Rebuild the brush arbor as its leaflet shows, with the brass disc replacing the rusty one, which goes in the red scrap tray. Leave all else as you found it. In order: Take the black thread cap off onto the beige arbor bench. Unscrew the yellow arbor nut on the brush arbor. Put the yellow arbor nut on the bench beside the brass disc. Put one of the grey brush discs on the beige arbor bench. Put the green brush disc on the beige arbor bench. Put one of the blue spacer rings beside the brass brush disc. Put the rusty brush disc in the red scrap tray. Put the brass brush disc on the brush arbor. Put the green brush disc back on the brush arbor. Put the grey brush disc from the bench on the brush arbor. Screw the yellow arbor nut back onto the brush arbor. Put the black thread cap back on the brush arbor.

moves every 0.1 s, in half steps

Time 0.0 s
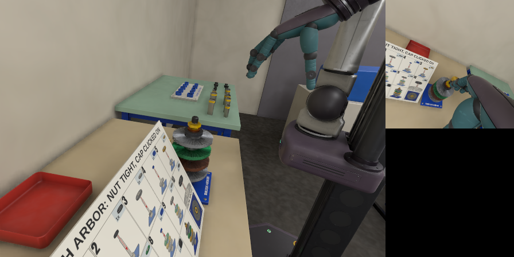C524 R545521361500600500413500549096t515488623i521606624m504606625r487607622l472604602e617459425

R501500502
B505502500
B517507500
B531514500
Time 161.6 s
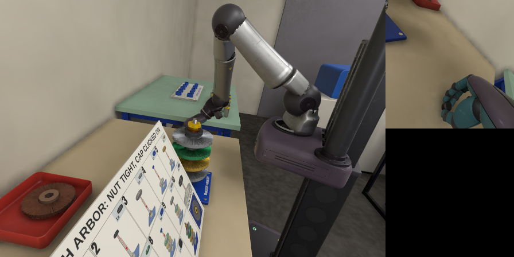C524 R509620470500600500401500487012t515533624i524560625m506560625r490540559l479540554e525496430

hold
Rr500501498l500501498
R502498499
hold
Rr500501499l500501499
R502500499
hold
Rr499502499
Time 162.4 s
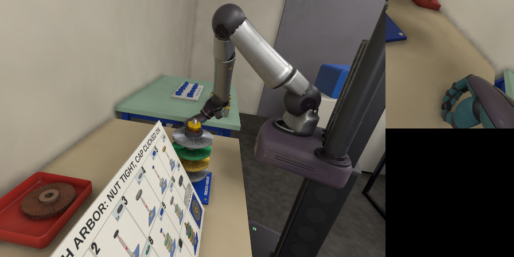C524 R509620470500600500401500487012t515533624i524560625m506560625r490542556l478542551e525495430

R502498499
R502492499
R502488499
R502480501
R502474499
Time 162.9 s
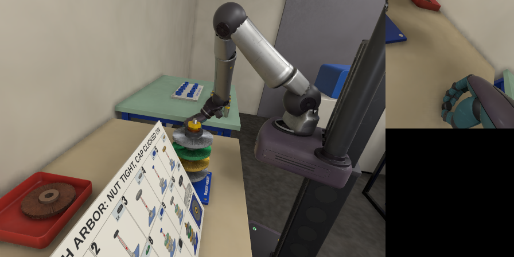C524 R509618470500600500401500487012t515533624i524560625m506560625r490543556l478542551e526494429

R501456496500496500500
R501438487500490500500
R501416468500480500500
R502402448500472500500e585418455
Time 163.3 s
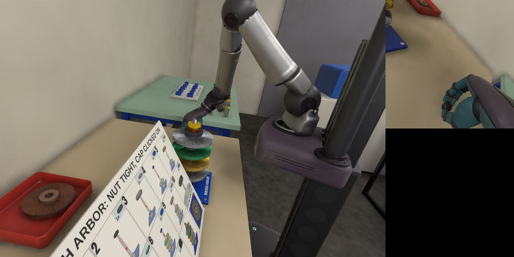C524 R508610468500600500402500482012t515533624i524560625m506560625r490543556l478542551e532487426

R502396429500466500500e601414446
R501394416500462500500t502514496i498492498e614416446
R501394410500462500500t503516495i498491498m500493498e626420453
R502396406498462499500i498491497m499493497e635426463
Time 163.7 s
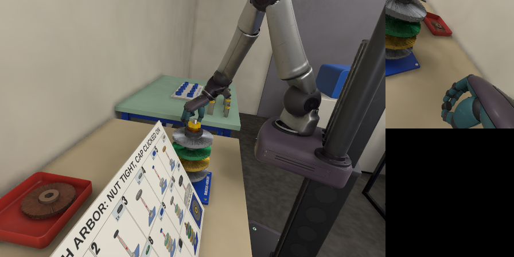C524 R508593456500600501407500464012t515533624i524560626m506560625r490543556l478542551e549473418

R501398404498462499500e641434476
R501400402498462499500t502516495e643444492
R500402400500462500500e641454507
R502404398500462500500
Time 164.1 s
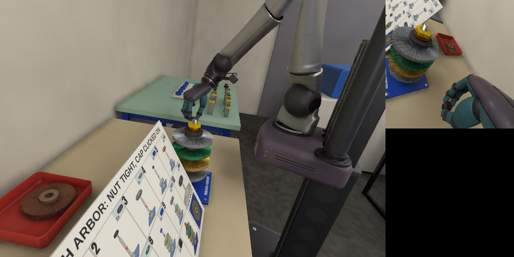C524 R508578440500600500416500445012t516533624i523560625m505560624r490543556l478542551e572463415

R501408394500462500500
R500410392500460500500
R501412389500460500500
R501418389500462500500t500516494
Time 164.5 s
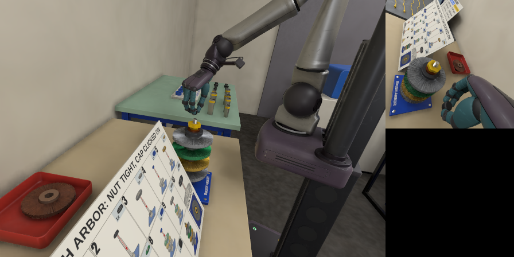C524 R507563423500600500430500428011t516533624i523560625m505560624r490543556l478542551e591459422

R501426389498464501500
R500440392498466501500
R501464402498470501500
R501488418500474500500
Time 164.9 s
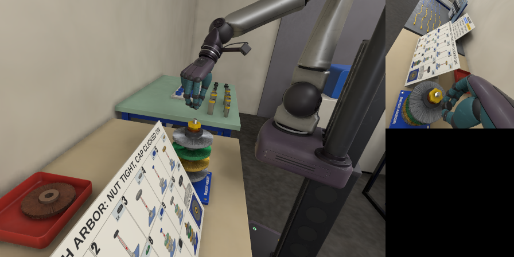C524 R507553405500600500445500416011t515534624i523560625m505560625r490543556l478542551e596459426

R500512444500480500500
R501526468500486500500
R502524487
hold
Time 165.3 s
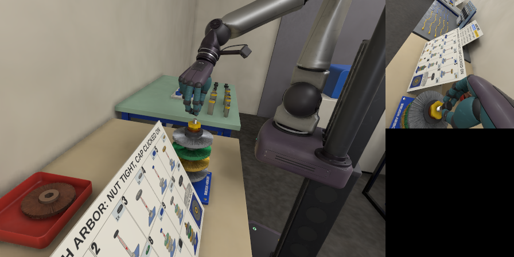C524 R507556398500600501453501412011t515534624i523560625m505560625r490543556l478542551e592459422

hold
R502500501498500501500
hold
hold
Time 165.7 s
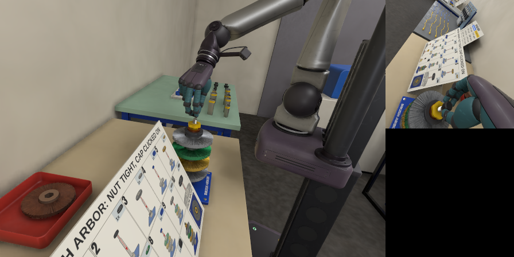C524 R507557398500600500453500412011t515534624i523560625m505560625r490543556l478542551e592459422

hold
R505504503
R507508502
R507512502
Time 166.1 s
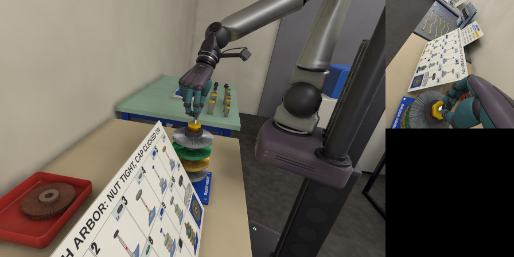C524 R507557398500600500453500412011t515534624i523560625m505560625r490543556l478542551e592459422

R507512502
R504514501
R502512501
R501510502
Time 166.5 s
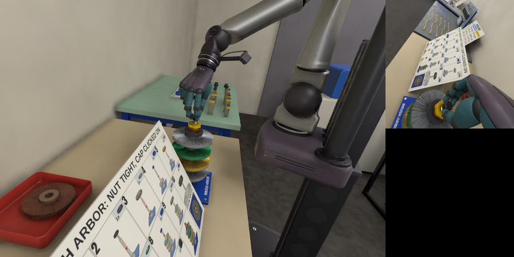C524 R508559398500600500453500412011t515534624i523560625m505560624r490543556l478542551e591459421

hold
Rt501515495
hold
hold
R502500501t502522492i498487496m500489495
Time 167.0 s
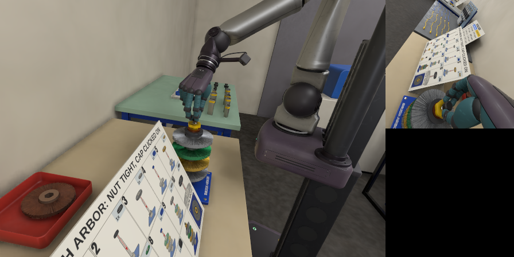C524 R507560398500600500453500412011t515534624i523559625m505560625r490543556l478542551e590459420

R502502501t502524491i498486495m500488495
R502506501
R502508501
R502510501m500488494
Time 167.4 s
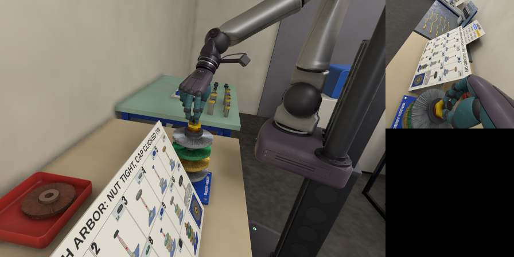C524 R507561398500600500453500412010t514534624i524558625m505560625r490543556l478542551e589459420

R502512501
R504514501
R504516501
hold
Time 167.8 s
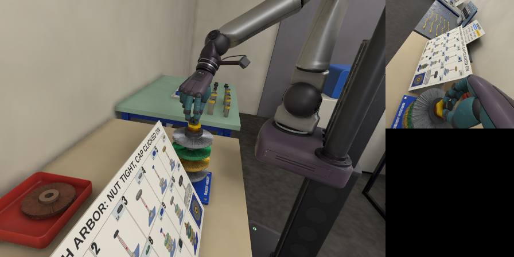C524 R507562398499600499453499412010t514534624i524557625m505560624r490543556l478542551e589459419

hold
Rt504524490
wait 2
R502500501
R502492501
R502492501
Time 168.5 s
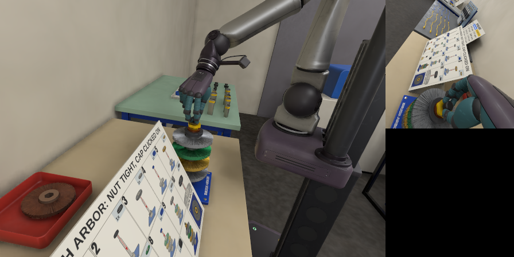C524 R507562398500600500453499412010t514534623i524557625m505560624r490543556l478542551e589459419

hold
hold
R502494501
hold
hold
R502498501
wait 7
R502496501t503517494i498491496m500491496
R502494501500498500500t501505499i499497499m500497499
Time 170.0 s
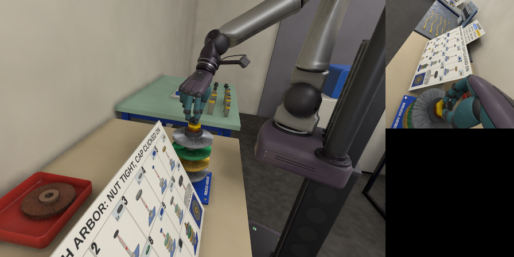C524 R507562398500600500453500412010t514534623i524558625m505560625r490543556l478542551e589459419

R502492501t500499500i500501500m500501500
R502490501t500497500i500503500m500504500
R504478501t500495500i500506500m500505500
R504462501t501482500i500520500m500519500r500499502l500500503
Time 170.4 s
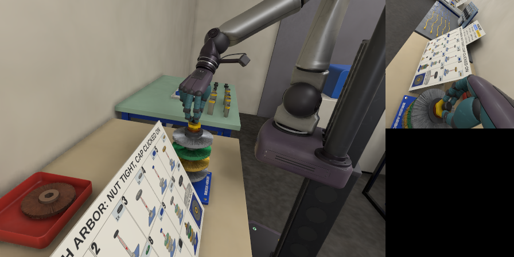C524 R507561398500600500454500411017t514531624i525562625m505564625r490543556l478542551e590459420

R504442501t501478500i499526499m501522500r500498506l501498505
R507424502i499519500m501516500r500498504l501497506
R516408506t500491500i499507500r500498506l500499503
R528400511r500499505l500500502
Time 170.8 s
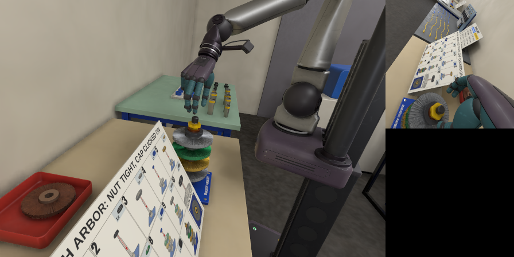C524 R508550398500600500454500411060t515510624i524585625m506584625r490541561l478540556e596459427

R539402514r500499505l500500502
R544410516r500500502
R540430516r500500501
R532448511l501500501
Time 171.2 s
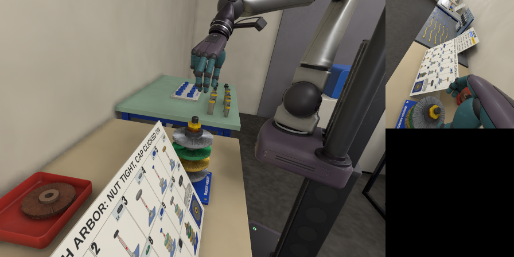C524 R514536400500600500454499411060t515509624i524584625m506584625r490540565l478540558e608461438

R521468507
hold
Rl500499501
hold
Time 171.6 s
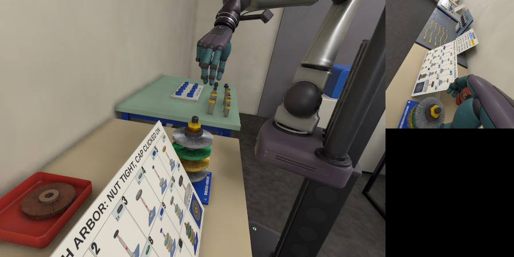C524 R517532401500600500454500411060t515509624i524584625m506584625r490540566l479539559e611462441

hold
hold
hold
hold
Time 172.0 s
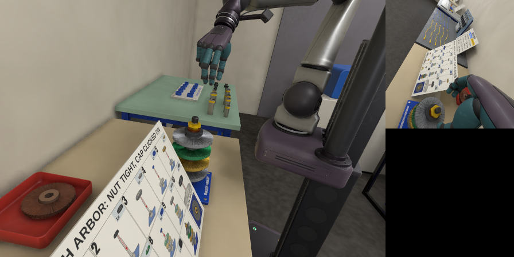C524 R517532401500600500454500411060t515509624i524584625m506584625r490540566l478539560e611462441

hold
hold
hold
hold
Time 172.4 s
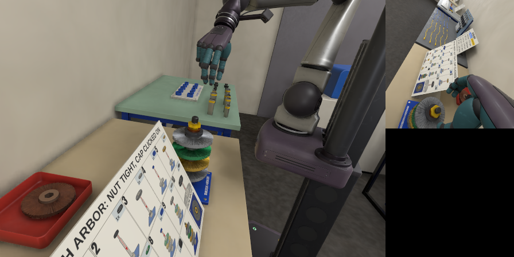C524 R517532401500600500454500411060t515509624i524584625m506584625r490540566l478539560e611462441

done
